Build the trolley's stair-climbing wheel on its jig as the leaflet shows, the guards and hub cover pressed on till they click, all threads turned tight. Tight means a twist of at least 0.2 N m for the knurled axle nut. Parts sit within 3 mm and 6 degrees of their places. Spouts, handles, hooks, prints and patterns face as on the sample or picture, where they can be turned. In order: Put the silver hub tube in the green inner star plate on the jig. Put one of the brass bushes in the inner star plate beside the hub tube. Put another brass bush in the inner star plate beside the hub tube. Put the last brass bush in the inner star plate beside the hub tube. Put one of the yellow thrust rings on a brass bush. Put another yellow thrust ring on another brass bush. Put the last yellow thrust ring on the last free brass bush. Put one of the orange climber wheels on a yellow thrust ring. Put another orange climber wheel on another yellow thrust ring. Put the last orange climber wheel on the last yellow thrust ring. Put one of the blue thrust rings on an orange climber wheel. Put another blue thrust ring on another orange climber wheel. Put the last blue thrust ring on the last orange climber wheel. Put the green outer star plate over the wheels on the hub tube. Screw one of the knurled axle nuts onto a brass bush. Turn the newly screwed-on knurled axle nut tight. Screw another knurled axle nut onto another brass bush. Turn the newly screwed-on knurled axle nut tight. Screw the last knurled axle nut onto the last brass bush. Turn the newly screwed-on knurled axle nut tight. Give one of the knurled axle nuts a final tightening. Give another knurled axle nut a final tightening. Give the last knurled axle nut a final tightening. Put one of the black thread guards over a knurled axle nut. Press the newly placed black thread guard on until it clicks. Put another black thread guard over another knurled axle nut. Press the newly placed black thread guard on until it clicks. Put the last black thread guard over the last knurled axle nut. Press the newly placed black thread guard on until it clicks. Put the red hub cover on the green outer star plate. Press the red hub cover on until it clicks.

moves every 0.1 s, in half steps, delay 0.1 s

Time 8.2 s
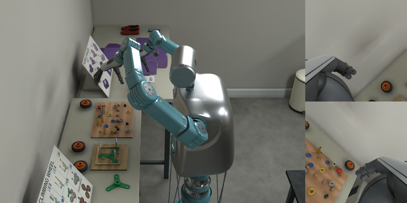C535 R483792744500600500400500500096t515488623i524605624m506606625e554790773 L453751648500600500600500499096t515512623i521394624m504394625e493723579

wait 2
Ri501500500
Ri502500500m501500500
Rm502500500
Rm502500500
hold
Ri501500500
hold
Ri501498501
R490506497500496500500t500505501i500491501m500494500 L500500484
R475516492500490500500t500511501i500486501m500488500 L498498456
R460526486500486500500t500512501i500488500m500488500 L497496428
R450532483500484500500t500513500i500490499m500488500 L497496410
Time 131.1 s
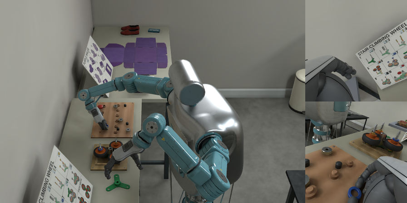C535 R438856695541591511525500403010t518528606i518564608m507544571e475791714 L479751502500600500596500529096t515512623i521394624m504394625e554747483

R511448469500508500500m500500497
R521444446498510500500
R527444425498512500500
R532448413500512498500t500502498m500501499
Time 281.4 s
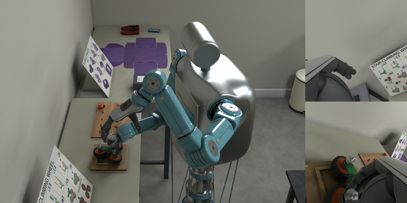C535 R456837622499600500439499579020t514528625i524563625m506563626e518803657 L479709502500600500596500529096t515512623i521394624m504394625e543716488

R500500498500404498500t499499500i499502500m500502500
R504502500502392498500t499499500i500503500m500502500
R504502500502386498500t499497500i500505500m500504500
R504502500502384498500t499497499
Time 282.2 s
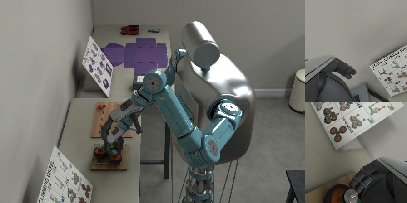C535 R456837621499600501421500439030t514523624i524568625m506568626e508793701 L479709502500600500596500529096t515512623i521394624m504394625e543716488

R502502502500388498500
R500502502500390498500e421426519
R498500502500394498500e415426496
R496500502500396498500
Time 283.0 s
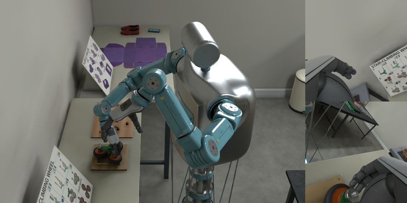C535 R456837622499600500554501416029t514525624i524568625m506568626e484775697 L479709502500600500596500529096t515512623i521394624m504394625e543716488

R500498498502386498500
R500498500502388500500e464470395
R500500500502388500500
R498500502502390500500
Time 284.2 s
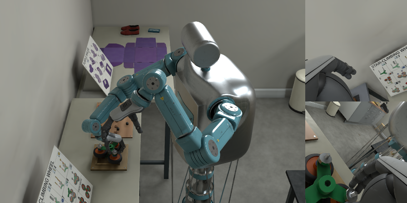C535 R456837621500600500596500528024t515527624i524566625m506565626e474767663 L479709502500600500596500529096t515512623i521394624m504394625e543716488

Rt500499500m500499499
R500502502500526500500t501506498i500497499m500496498
R500502500500562500500t501514496i499495498m500494497
R500500500500588500500t502521494i499492497m500490496e504510568
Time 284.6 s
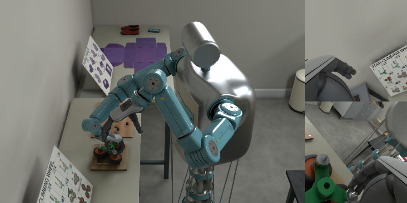C535 R456837621500600501600500508020t515528624i524563625m506563625e474769667 L479709502500600500596500529096t515512623i521394624m504394625e543716488

R500500500500604500500t502516496i499494498m500493497
R500500500498610500500t502514496
R500500500498612500500t503516495i499494498m500492497
R500500502498612500500t503518495i498492498m500491497e538510605
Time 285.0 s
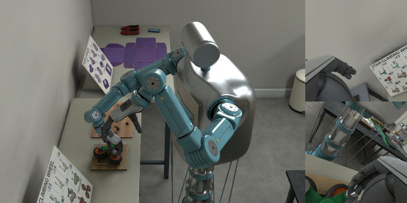C535 R456837621500600501576501435019t514529624i524563625m506563625e479772687 L479709502500600500596500529096t515512623i521394624m504394625e543716488

R500500502500612500500
R500500502500610502500m499491496
R502502500498608502500m499490496e553518569
R504502498498606502500e571548546
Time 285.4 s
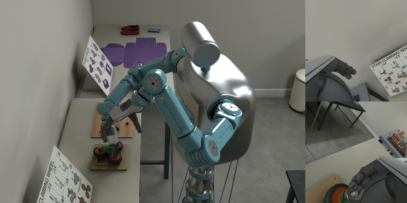C535 R456837622500600501505501400018t514530624i524563625m506563625e488774705 L479709502500600500596500529096t515512623i521394624m504394625e543716488

R504500498498606500500e590578516
R502500498498608500500e592586491
R500500500500612502500
R500500500500614504500t504518494
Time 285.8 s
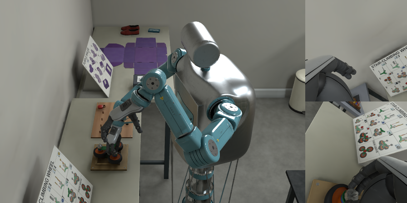C535 R456837622501600500433501426018t514529624i523563625m506563625e505790704 L479709502500600500596500529096t515512623i521394624m504394625e543716488

R500500498500614502500
R500500498500614502500
R500500500502614502500
R500500500502614502500e527532379
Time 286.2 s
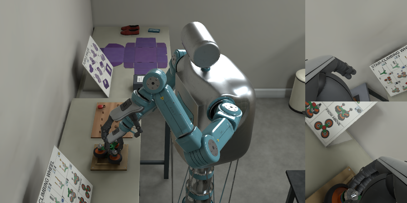C535 R456837622500600499400500499018t515529624i523563625m506562625e518803685 L479709502500600500596500529096t515512623i521394624m504394625e543716488

R500500498502612500500
R500500498502612500500e500502377
R500500500502614500500
R500498498504588502500
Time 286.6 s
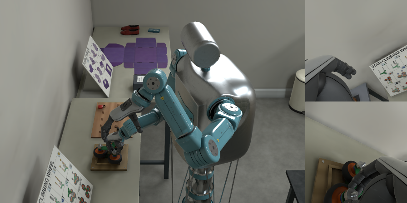C535 R456837622500600499432501573018t515529624i523563625m506562625e519804660 L479709502500600500596500529096t515512623i521394624m504394625e543716488

R500498498504544500500
hold
hold
Rt502513497i499495498m500495498
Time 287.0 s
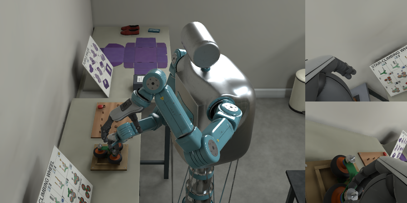C535 R456837622500600501447500585018t515529624i523563625m506562625e518803653 L479709502500600500596500529096t515512623i521394624m504394625e543716488

Rt501506499i500497499m500497499
Rt499500500i500499500m500499500
R500500500500498500500t500499500i500501500m500501500e495500509
R500500500500494500500t500499500i500502500m500501500e491500515
R500500498500470500500t500499500i500502500m500502500e497506536
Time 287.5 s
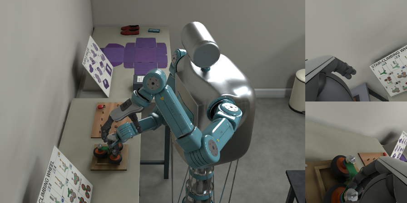C535 R456837622500600501446499584022t515527624i524564625m506564626e517803655 L479709502500600500596500529096t515512623i521394624m504394625e543716488

R500500500500428500500t500498500i500503500m500503500
R500500500500400500500t500497499m500503499
R502500502500390498500
R502500500500388498500t501500500i500502500m500502500
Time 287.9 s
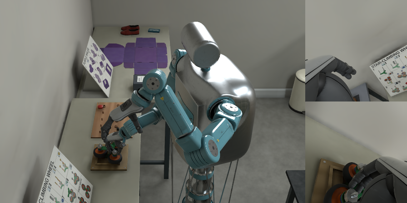C535 R456837622500600501406500535028t515524624i524567625m506567625e518804674 L479709502500600500596500529096t515512623i521394624m504394625e543716488

R500502500500386500500
R500502500498386500500
R500500500498388498500
R500498500500388498500m501501500
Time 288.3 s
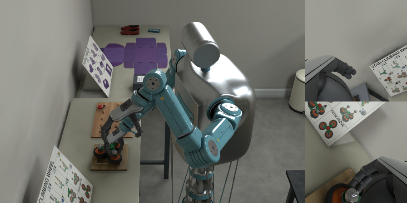C535 R457837621499600501411500454028t515525624i524569625m506568625e511796697 L479709502500600500596500529096t515512623i521394624m504394625e543716488

R500500500500388498500
R498500502498390496500
R496498502498392496500e419422518
R496498500498394498500e413420494
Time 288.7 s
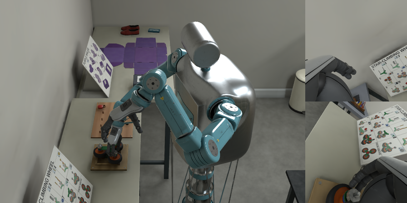C535 R457837621500600501473501404029t515525624i524569625m507569625e496781707 L479709502500600500596500529096t515512623i521394624m504394625e543716488

R494498503498394500500
R492498501500394498500
R498498498500390498500
R498496498500388498500e449486408
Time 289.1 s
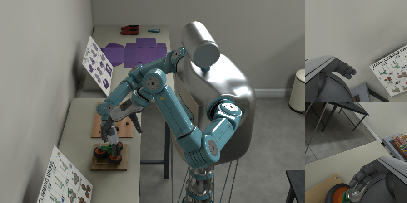C535 R456837622499600501548501413029t516525624i524569625m507569625e483774696 L479709502500600500596500529096t515512623i521394624m504394625e543716488

R500498498500388498500
R498498498500388500500
R500500498500386500500
R500498500502386500500
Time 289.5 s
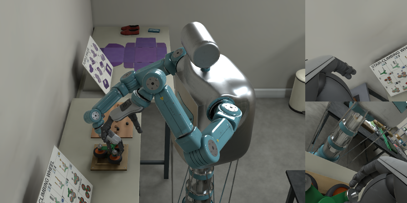C535 R457837621500600499597500476029t516525624i524569625m507569625e475771675 L479709502500600500596500529096t515512623i521394624m504394625e543716488

R498498500502388502500
R498498500502406502500e492478432
R498500500504446500500
hold
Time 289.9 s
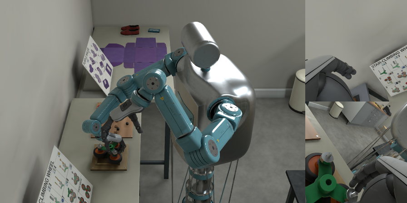C535 R457837621500600500593500537029t516525624i524569625m507569625e474767663 L479709502500600500596500529096t515512623i521394624m504394625e543716488

R498500500500498502500
hold
R500500500
hold
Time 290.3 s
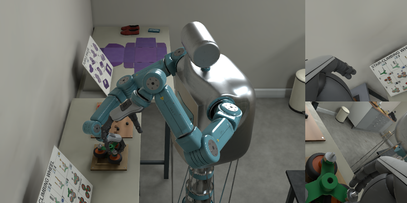C535 R456837622500600500592500540029t516525624i524569625m507569625e473767661 L479709502500600500596500529096t515512623i521394624m504394625e543716488

Rt500504500i500495500m500495500
hold
Rt500504500i500495500m500494500
Rt500499500i500495500m500494500
R500500498500502500500i500497500m500499500
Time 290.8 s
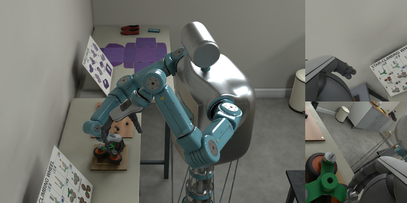C535 R456837622500600500592500540022t515527624i524564626m507565626e473767661 L479709502500600500596500529096t515512623i521394624m504394625e543716488

R500500498500506500500t500507498i499497499m499497498
R500500498500524500500t501516496i499495498m499494497
R500502500500562500500t501518495i498492497m499491496
R500500500500596500500t501513497i499493498m500493498
